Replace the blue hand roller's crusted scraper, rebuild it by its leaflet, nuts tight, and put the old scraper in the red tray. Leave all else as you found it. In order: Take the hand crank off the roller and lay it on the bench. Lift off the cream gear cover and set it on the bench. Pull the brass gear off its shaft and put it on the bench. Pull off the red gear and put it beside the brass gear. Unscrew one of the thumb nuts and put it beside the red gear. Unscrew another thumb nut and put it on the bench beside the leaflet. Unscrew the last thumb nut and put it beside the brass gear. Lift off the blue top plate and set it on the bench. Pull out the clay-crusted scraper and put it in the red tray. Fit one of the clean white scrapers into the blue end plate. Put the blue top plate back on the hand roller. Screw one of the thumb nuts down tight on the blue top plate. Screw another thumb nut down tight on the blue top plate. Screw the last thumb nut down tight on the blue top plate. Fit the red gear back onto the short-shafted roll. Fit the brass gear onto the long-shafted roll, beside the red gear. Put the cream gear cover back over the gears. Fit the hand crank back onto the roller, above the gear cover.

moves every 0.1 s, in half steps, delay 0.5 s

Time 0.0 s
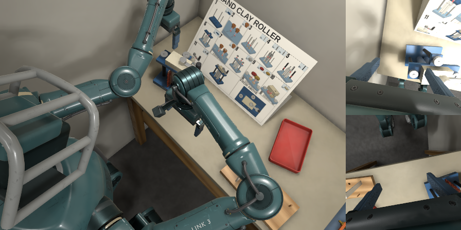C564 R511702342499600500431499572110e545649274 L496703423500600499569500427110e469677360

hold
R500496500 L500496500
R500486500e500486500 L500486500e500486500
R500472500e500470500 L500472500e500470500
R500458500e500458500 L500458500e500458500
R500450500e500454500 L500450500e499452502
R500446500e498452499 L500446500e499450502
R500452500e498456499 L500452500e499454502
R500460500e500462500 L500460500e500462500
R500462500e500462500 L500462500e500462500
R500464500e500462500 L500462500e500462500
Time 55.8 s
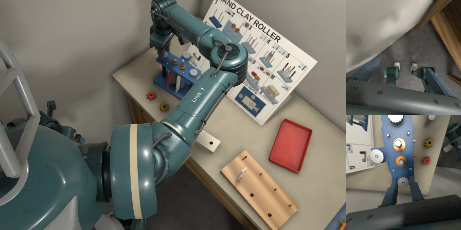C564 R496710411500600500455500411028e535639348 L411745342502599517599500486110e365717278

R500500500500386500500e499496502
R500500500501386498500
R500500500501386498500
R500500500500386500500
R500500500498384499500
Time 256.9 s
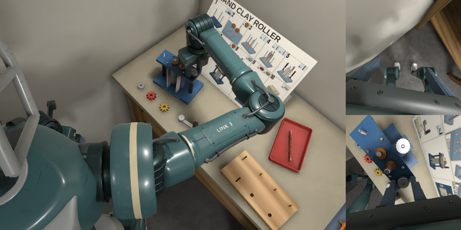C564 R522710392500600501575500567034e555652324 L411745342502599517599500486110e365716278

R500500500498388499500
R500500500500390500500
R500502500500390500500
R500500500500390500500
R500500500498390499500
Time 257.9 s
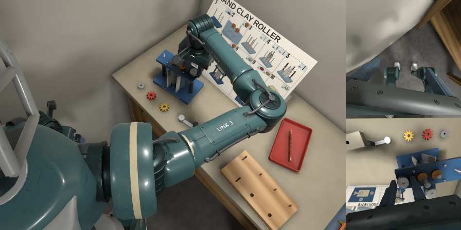C564 R522710392500600501413500549034e555650324 L411745342502599517599500486110e365716278

R500500500500568500500
R500500500500598500500
R500500500500612500495
R500500500500614500500
R500500500500614500500
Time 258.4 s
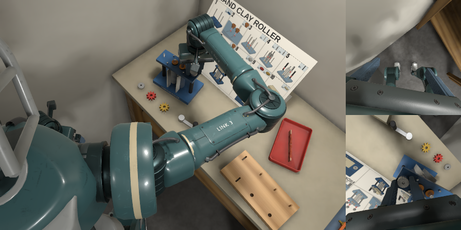C564 R522710392500600500400500493028e555650324 L411745341502599517599500486110e365716278

R500500500500614500500
R500500500500616500500e499498502
R499500502502616501500
R499500502503614499500
R499500502500614500500
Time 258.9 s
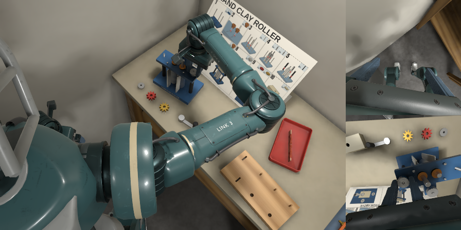C564 R522710392500600500427500568028e555651324 L411745342502599517599500486110e365716278

R499500502500614500500
R499500502502614501500
R499500502503616499500
R499500502503616499500
R499500502502614501500e499498502
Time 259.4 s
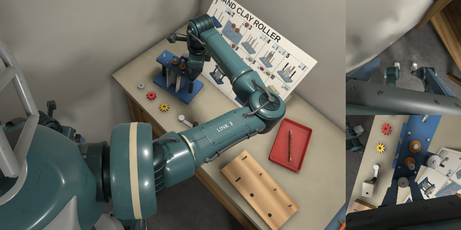C564 R522710392500600500521500598028e555652324 L411745341502599517599500486110e365716278

R500500500500614500500
R500500500500616500500
R500500500500616500500
R500500500502614501500
R500500500502614501500
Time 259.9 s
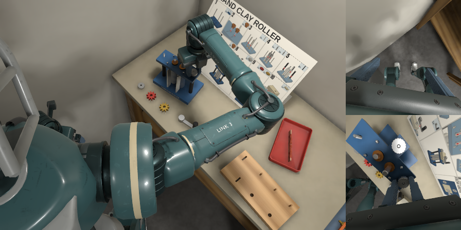C564 R522710392500600500598500522026e555653324 L411745342502599517599500486110e365716278

R498500499502614501500
R498500499502614501500
R497500501501614503500e503496499
R497500501501616503500
R497500501502616501500
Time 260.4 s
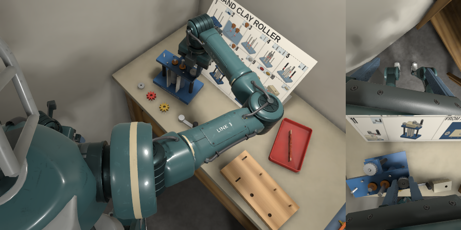C564 R522710392500600500569500427026e554654324 L411745342502599517599500486110e365716278

R499500502502606501500
R499500502502568501500
R499500504502528501500
hold
hold
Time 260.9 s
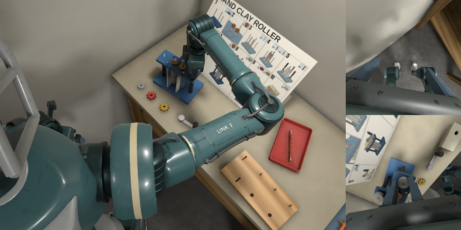C564 R523710392500600500482500402026e555654324 L411745341502599517599500486110e365716278

R500500500500500500500
hold
hold
hold
R499500502500476500514
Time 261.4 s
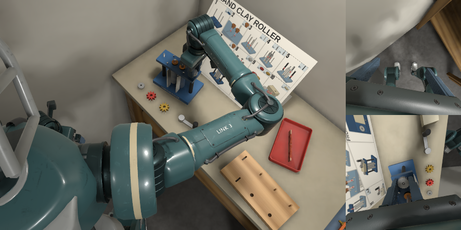C564 R522710392500600500436500423026e554654323 L411745341502599517599500486110e365716278

R499500504500450500508
R499500504500422500500
R500500500500402500500
R501500498500392500500
R500500500500390500500
R500500500500390500500
R500500500498390499500
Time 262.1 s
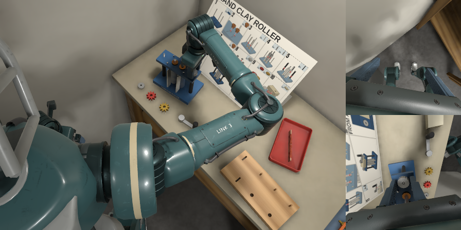C564 R522710392500600500456500410034e554654324 L411745342502599517599500486110e365716278

R500500500498390499500
R500500500500388500500
R500500500500388500500
R501500498500390500500
R500500500500390500500e502490501
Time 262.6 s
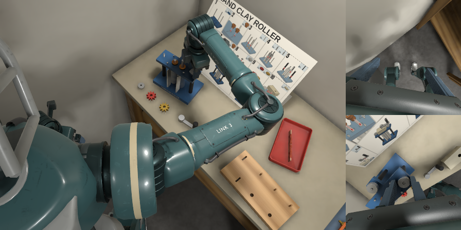C564 R522710392500600500549500413034e555654324 L411745342502599517599500486110e365716278

R500500500500390500500
R500498500500390500500
R500500500500390500500
R500500500500388500500
R500500500500388500500
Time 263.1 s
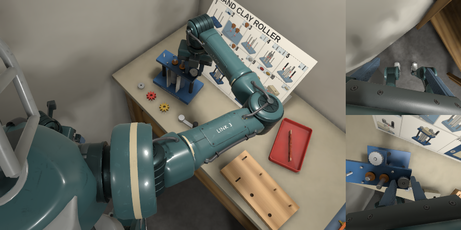C564 R522710392500600500600500494034e555653324 L411745342502599517599500486110e365716278

R500500500500390500500
R500500500498390499500
R500500500498390499500
R499500502500388500500
R500500500500390500500
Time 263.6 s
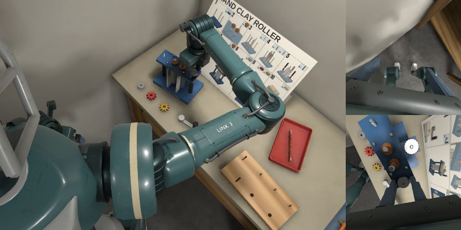C564 R522710392500600500559500581034e555652324 L411745342502599517599500486110e365716278

R500500500500390500500
R500500500500390500500e503490499
R500500500500390500500
R500500500498390499500
R500500500498394499500
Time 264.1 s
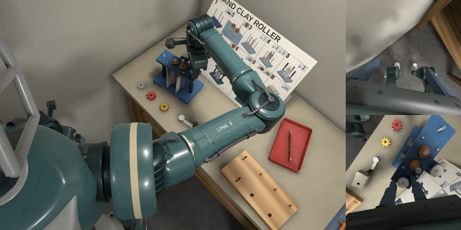C564 R522710392500600500474500596034e555652324 L411745342502599517599500486110e365716278

R500500500500418500500
R500500500500448500489
R500500500500490500500
R500500500500528500500
R500500500500568500500
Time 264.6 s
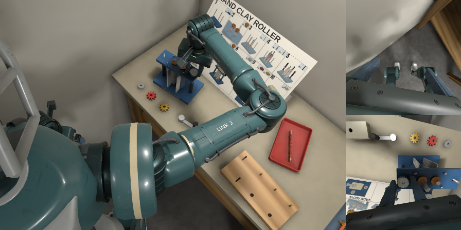C564 R522710392500600500402500521034e555650324 L411745341502599517599500486110e365717278

R500500500500598500500
R500500500500612500500
R500500500500614500500
R500500500502614501500
R500500500503614499500
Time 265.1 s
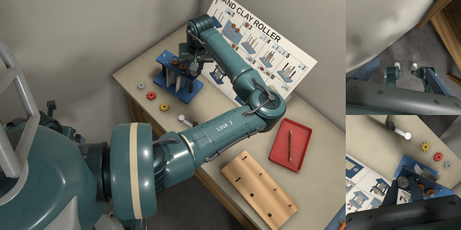C564 R522710392500600500400500505026e555651324 L411745342502599517599500486110e365717278

R500500500500616500500
R499500502500616500500e499496502
R499500502500614500500
R499500502502614501500
R499500502502614501500
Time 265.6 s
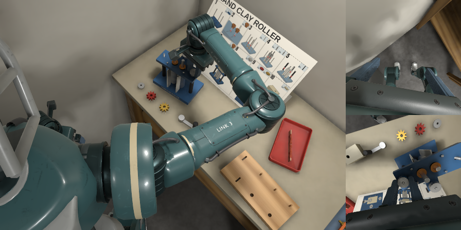C564 R522710392500600500450500587026e555652324 L411745342502599517599500486110e365717278

R499500502502614501500
R499500502500616500500
R499500502501616498500
R499500502503614499500
R499500502503614499500
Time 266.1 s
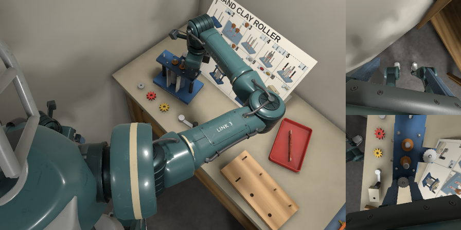C564 R522710392500600500540500592026e555652324 L411745341502599517599500486110e365716278

R501500503502614501500
R501500503502616501500
R501500503500616500500e499498502
R501500503500616500500
R501500503502614501500
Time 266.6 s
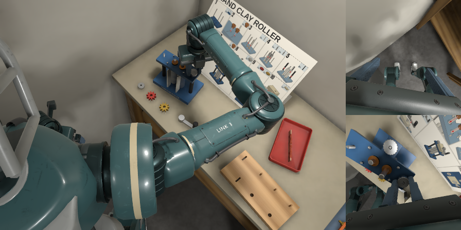C564 R522710392500600500599500512026e555653324 L411745341502599517599500486110e365716278

R501500503503614499500
R501500503501614498500
R501500503500616500500
R501500503502616501500
R501500503502608501500
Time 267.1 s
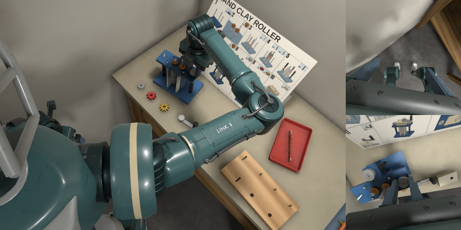C564 R522710392500600500561500421026e555653324 L411745342502599517599500486110e365716278

R501500503502568501500
R502500501500526500500
hold
hold
R502500501500478500514
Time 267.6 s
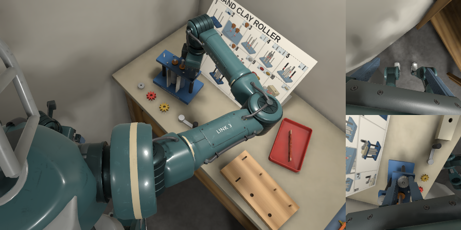C564 R522711392500600500454500411026e554655324 L411745341502599517599500486110e365716278

R502500501500454500508
R502500501500424500500
R500500500500404500500e502490501
R498500499500394500500
R498500499500390500500
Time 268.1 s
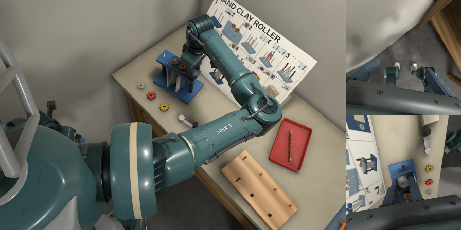C564 R522711392500600500437500422026e554655324 L411745342502599517599500486110e365716278

R500500500500390500500
R500500500500390500500
R500500500500392500500
R500500500500390500500
R500500500500390500500
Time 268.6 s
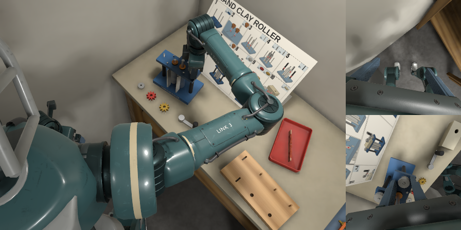C564 R522710392500600500511500401034e555654324 L411745342502599517599500486110e365716278

R500502500500390500500
R500502500501390498500
R500500500501392498500
R500498500500392500500
R500500500498390499500e502488501
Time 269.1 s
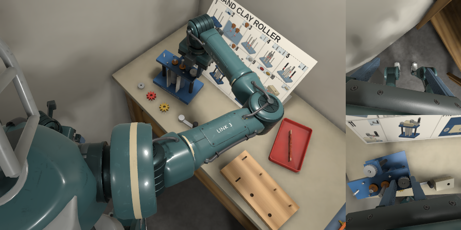C564 R522710392500600500584501446034e555653324 L411745342502599517599500486110e365716278

R500500500498390499500
R500500500500390500500
R500500500500392500500
R500500500500392500500
R500500500498390499500
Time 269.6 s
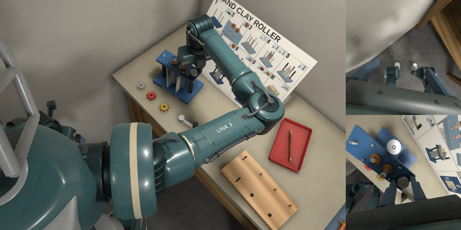C564 R522710392500600500591500540034e555653324 L411745342502599517599500486110e365716278

R500500500498390499500
R500500500500392500500
R500500500500390500500
R500500500500390500500
R500500500498396499500
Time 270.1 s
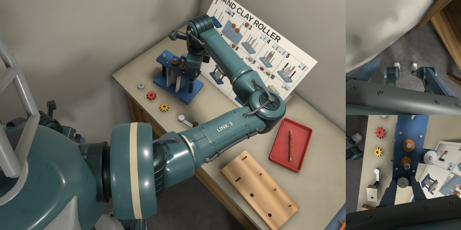C564 R522710392500600501507499600034e555651324 L411745342502599517599500486110e365716278

R500500500498420499500
R500500500500450500488
R500500500500490500500
R500500500500526500500
R500500500500566500500
